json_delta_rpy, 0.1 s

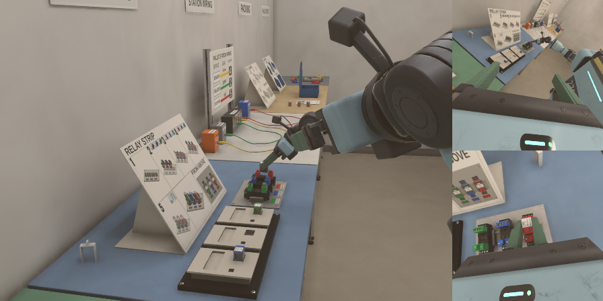R 418 -722 82, 69 -19 -70, -26 -97 0, 20. L 417 180 425, 9 -94 -34, -94 -19 29, 110. Base. Camera 565 683 542, -1 -96 -28, -100 2 -3

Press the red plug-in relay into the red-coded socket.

{"right": {"position": {"x": 0.2, "y": -0.4, "z": -5.0}, "rotation": {"roll": 0.4, "pitch": 0.4, "yaw": 0.0}, "grip": 0.00}}
